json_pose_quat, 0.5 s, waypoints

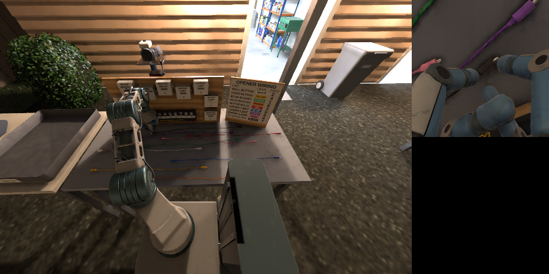R 303 -603 55, -4 -1 -100, 24 -97 0, 13, tips 0 -16 158, 41 0 158, 0 16 157, 24 0 99. Base. Head -90 48. Camera -60 84 727, 0 -67 -74, -100 0 0
{"arm": {"position": [0.303, -0.603, 0.055], "rotation": [0.002, 0.992, 0.123, -0.021], "gripper": 0.013, "thumb": [0.000, -0.016, 0.158], "index": [0.041, 0.000, 0.158], "middle": [0.000, 0.016, 0.157], "ring": [0.024, 0.000, 0.099]}, "base": [0.000, 0.000, 0.000], "head": [-1.570, 0.838]}

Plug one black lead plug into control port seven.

{"arm": {"position": [0.298, -0.605, 0.041], "rotation": [0.002, 0.993, 0.118, -0.024], "thumb": [0.000, -0.015, 0.158], "ring": [0.023, 0.000, 0.099]}, "head": [-1.569, 0.838]}
